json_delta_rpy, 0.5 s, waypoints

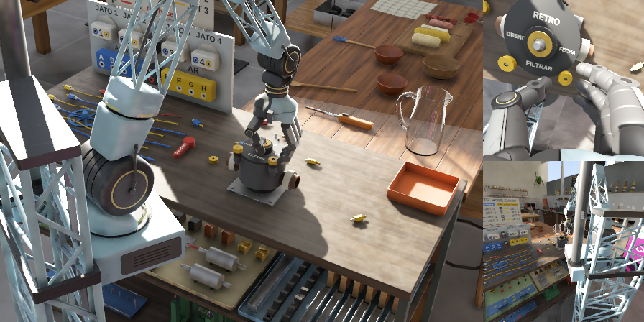R 563 145 991, 0 -1 -100, 69 -72 0, 40, tips 0 -33 176, 30 30 178, 0 30 178, -30 30 178. Base. Camera -321 -1158 2010, 43 71 -56, 87 -50 4

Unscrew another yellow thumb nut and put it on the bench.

{"arm": {"position": {"x": 3.1, "y": -0.1, "z": 1.0}, "rotation": {"roll": 0.2, "pitch": 0.2, "yaw": -54.4}, "thumb": {"thumb_x": 0.0, "thumb_y": 0.1, "thumb_z": 0.1}, "index": {"index_x": 0.0, "index_y": -0.5, "index_z": 0.4}, "middle": {"middle_x": 0.0, "middle_y": 0.3, "middle_z": 0.0}, "ring": {"ring_x": 0.0, "ring_y": 0.1, "ring_z": -0.1}}}
